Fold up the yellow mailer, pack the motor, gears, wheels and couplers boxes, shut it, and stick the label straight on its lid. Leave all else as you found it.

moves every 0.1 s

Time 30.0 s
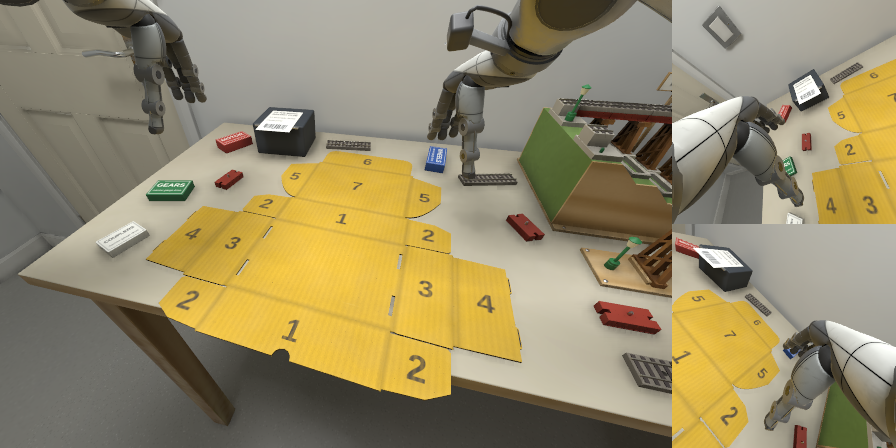C541 R543549349500600500498500600104t509490633i525612635m507613635r489613631e623527305 L444534353500600500502500400104t509510633i525388635m506387635r489387631e369517293

R500499499 L500499499
R500498499 L500498499
R500495499e500497501 L500495499e501497501
R500491499e500493501 L500491499e501492501
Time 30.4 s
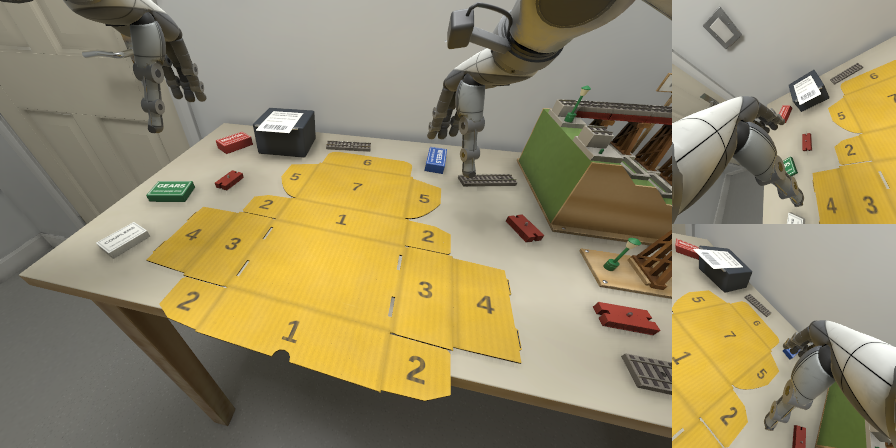C541 R543548349500600500498500600104t509490633i525612635m507613635r489613631e623527305 L444534353500600500502500400104t509510633i525388635m506387635r489387631e369518292

R500487499e500488501 L500487498e500488502
R500484498e500485501 L500483498e500485502
R500480498e500482500 L500480499e501482502
R500477499e499480501 L500477499e502480502
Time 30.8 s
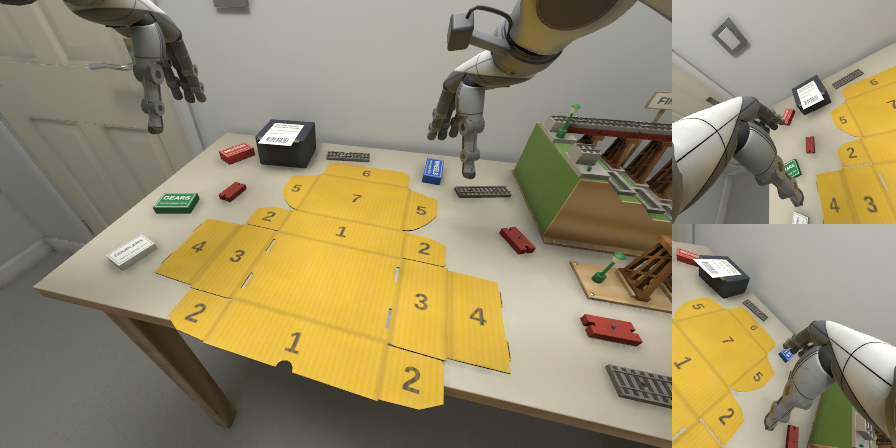C541 R543548348500600500498500600104t509490633i525612635m507613635r489613631e623528305 L444534353500600500502500400104t509510633i525388635m506387635r489387631e369518293

R500473499e498478501 L500473499e502478502
R500474499e499479501 L501474499e502478502
R500477499e499480501 L501477499e501480502
R500479499e500481501 L500479499e501481501
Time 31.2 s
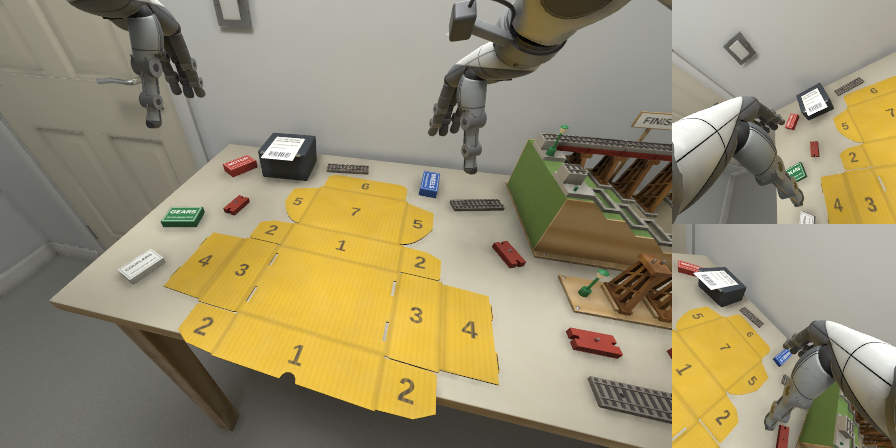C541 R543547349500600500498500600104t509490633i525612635m507613635r489613631e623527306 L444532353500600500502500400104t509510633i525388635m506387635r489387631e369518293

R500481499e500482501 L500481499e500482501
R500480499e500482501 L500480498e500482501
R500480499e500481501 L500480498e500482501
R500479499e500481501 L500479499e501481502
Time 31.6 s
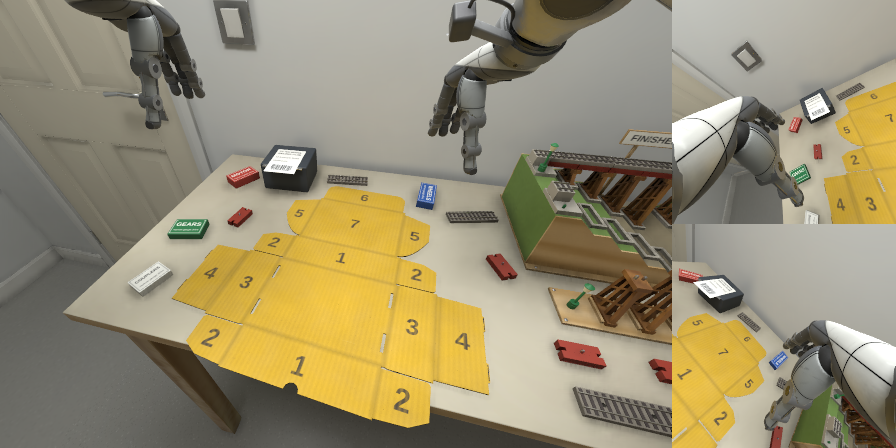C541 R543547348500600500498500600104t509490633i525612635m507613635r489613631e623527305 L444533353500600500502500400104t509510633i525388635m506387635r489387631e369518293

R500478499e500480501 L500478499e501480502
R500479499e500480501 L500479499e501480501
R500478499e500481501 L500479499e501480501
R500479499e500481501 L500479499e501481502
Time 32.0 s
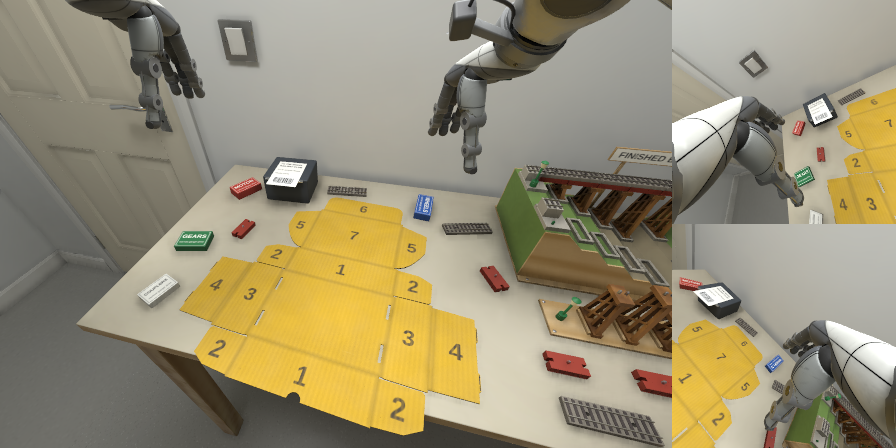C541 R543547349500600500498500600104t509490633i525612635m507613635r489613631e623527305 L444533353500600500502500400104t509510633i525388635m506387635r489387631e369518292

R500478499e500480501 L500478498e501480502
R501477499e500480501 L501477498e501479502
R500477498e500479501 L500477499e501479502
R500478498e499479501 L500477499e501479502
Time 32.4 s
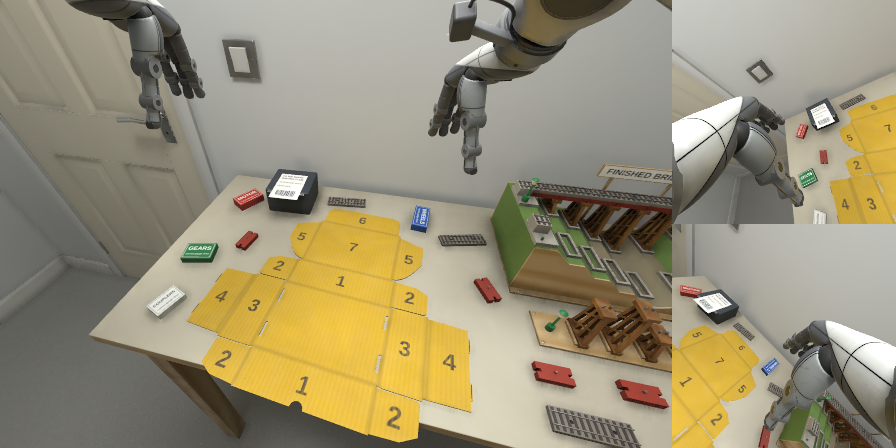C541 R543547348500600500498500600104t509490633i525612635m507613635r489613631e623528305 L444533353500600500502500400104t509510633i525388635m506387635r489387631e369518293

R500478499e500479501 L500477499e501479501
R500478499e499480501 L500478499e501480501
R500480499e499482501 L500480498e501482502
R500480499e500482501 L500481498e501482502
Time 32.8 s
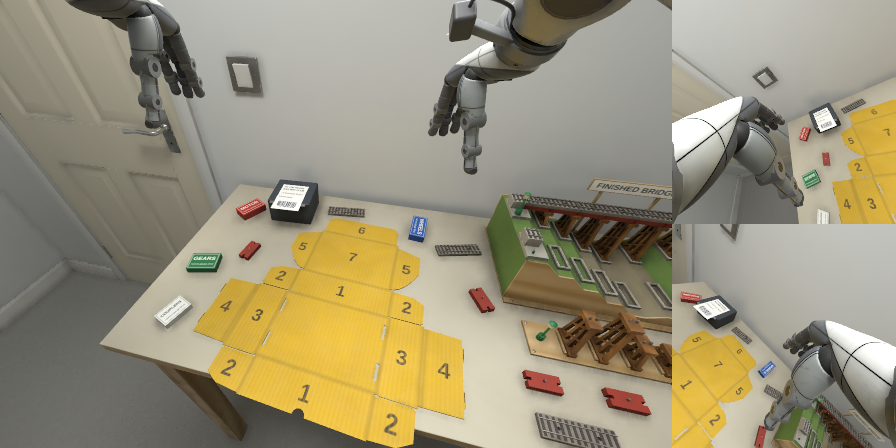C541 R543547349500600500498500600104t509490633i525612635m507613635r489613631e623527305 L444533353500600500502500400104t509510633i525388635m506387635r489387631e369518292

R500479499e500481501 L500479499e501481502
R500479498e500481501 L500479499e501481502
R500479498e499481501 L501479498e501481502
R500480499e499482501 L501480498e501481502
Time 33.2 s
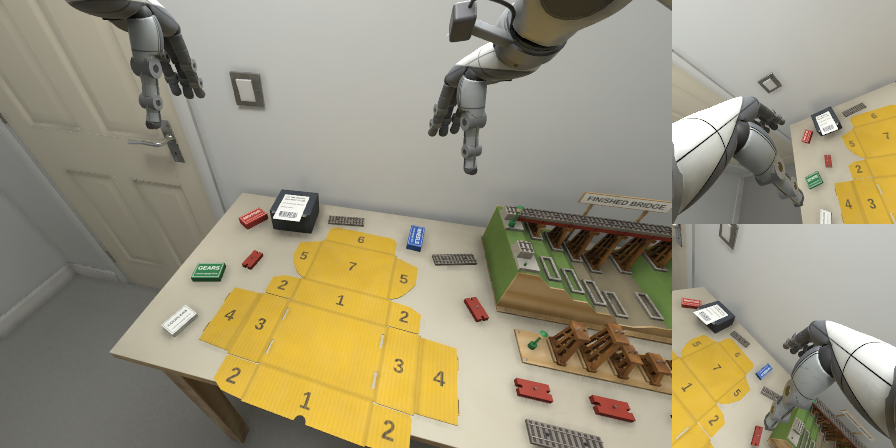C541 R543547348500600500498500600104t509490633i525612635m507613635r489613631e623527305 L444533353500600500502500400104t509510633i525388635m506387635r489387631e369518292

R500479499e499482501 L500479499e501481502
R500480499e500482501 L500480499e501482501
R500481498e500483501 L500481499e500483501
R500484498e500484501 L500484498e500484501
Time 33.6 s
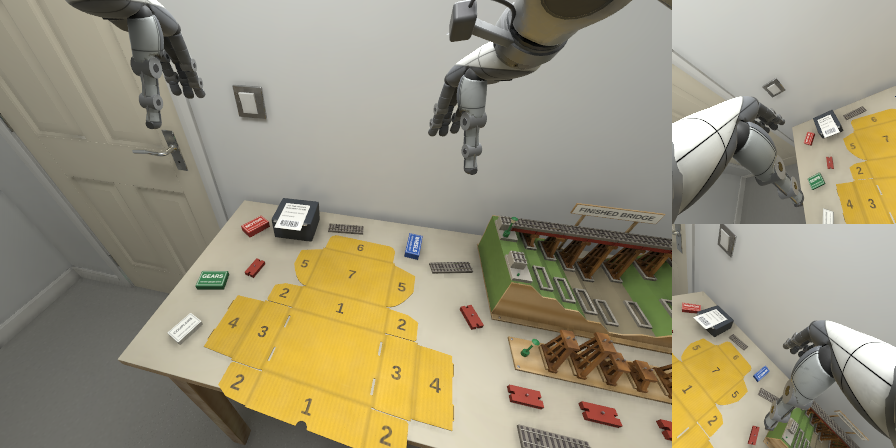C541 R543547348500600500498500600104t509490633i525612635m507613635r489613631e623527305 L444533353500600500502500400104t509510633i525388635m506387635r489387631e369518292

R500488499e501486501 L500488498e499486501
R500492499e501492501 L500492499e500492502
hold
hold
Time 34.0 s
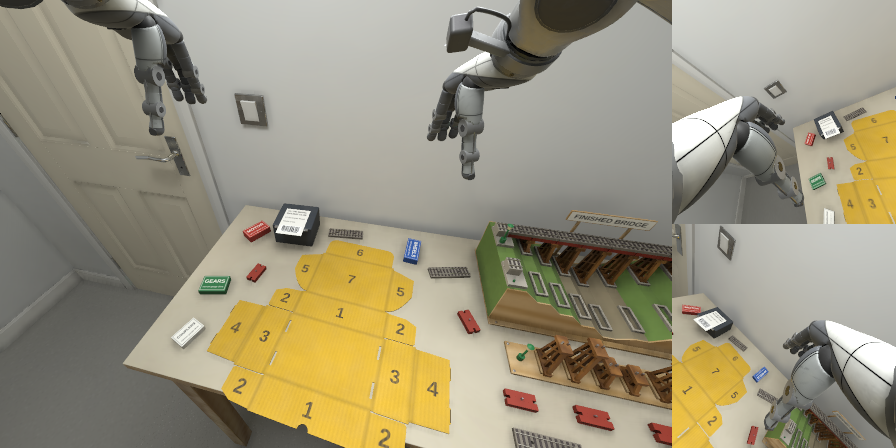C541 R543549349500600500498500600104t509490633i525612635m507613635r489613631e623527305 L444535353500600500502500400104t509510633i525388635m506387635r489387631e369517292

hold
L500498498 B496502498
B487506494
B478512490
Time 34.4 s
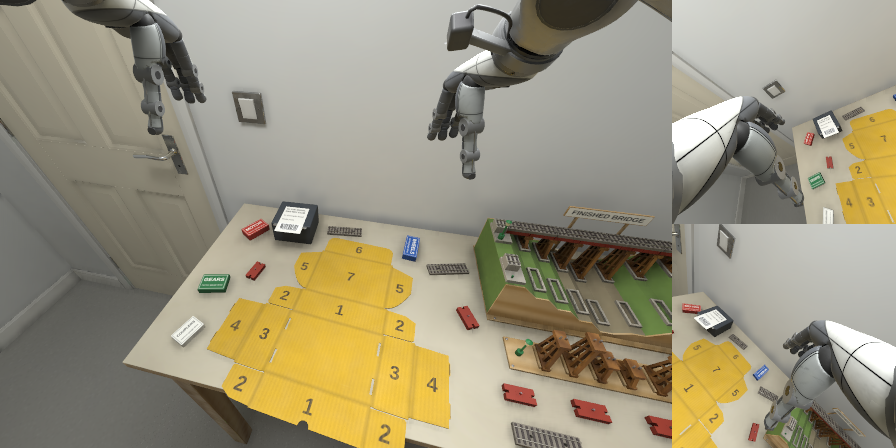C542 R543549348500600499498501600104t509490633i525612635m507613635r489613631e623527305 L444535352500600499502499400104t509510633i525388635m506387635r489387631e368517291

R499496493 B469517486
B461521482
B454524478
B449527475
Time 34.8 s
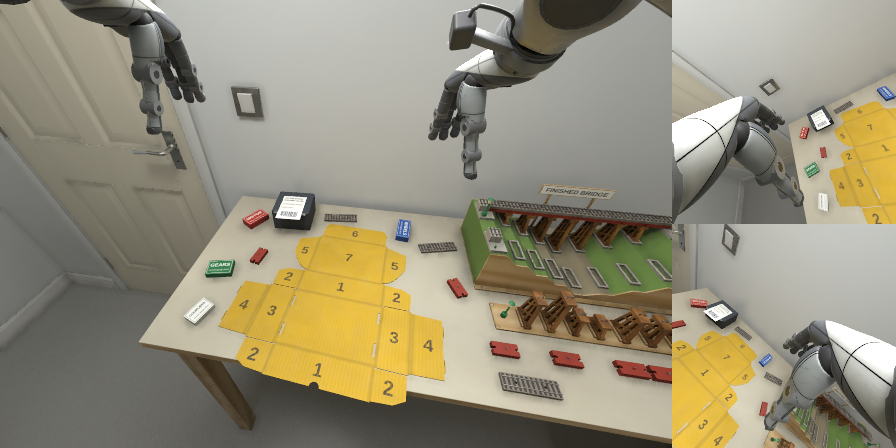C541 R543548348500600500498500600104t509490633i525612635m507613635r489613631e624527309 L444534352500600500502500400104t509510633i525388635m506387635r489387631e369517293

B445529474
B443531473
B442531473
B442531473
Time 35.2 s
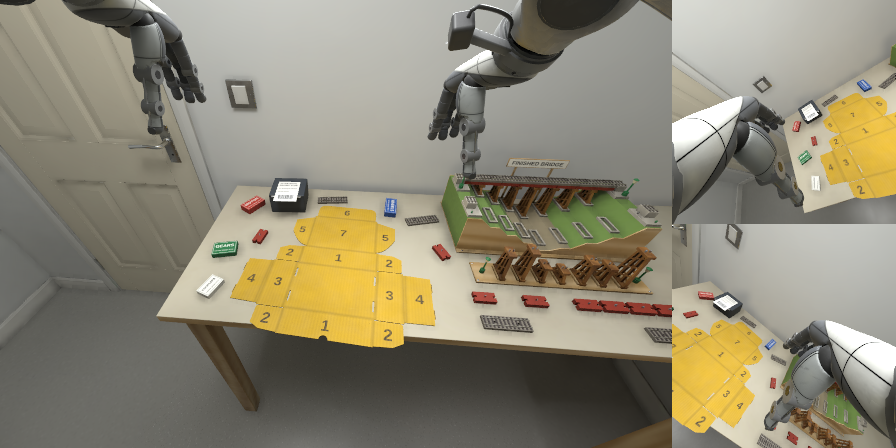C541 R543548348500600500498500600104t509490633i525612635m507613635r489613631e624527310 L444534353500600500502500400104t509510633i525388635m506387635r489387631e369517294

B445530474
B449528476
B455524478
B462520482
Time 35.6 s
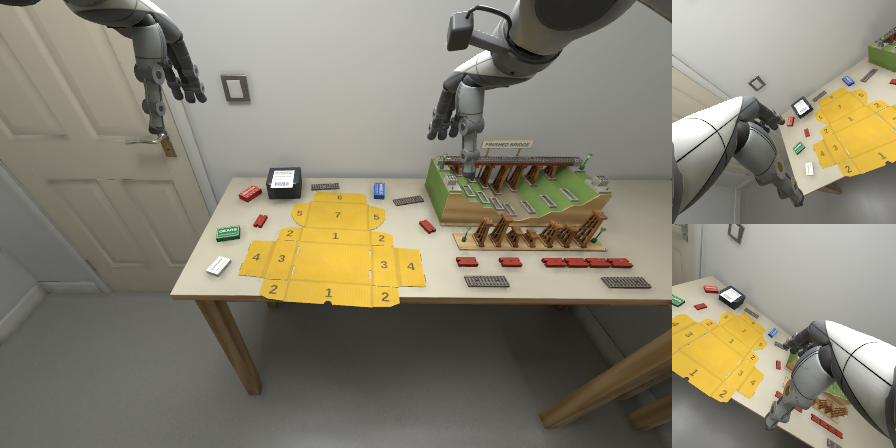C541 R543548349500600500498500600104t509490633i525612635m507613635r489613631e624527309 L444534353500600500502500400104t509510633i525388635m506387635r489387631e370517295

B469516486
B478511490
B488506494
hold
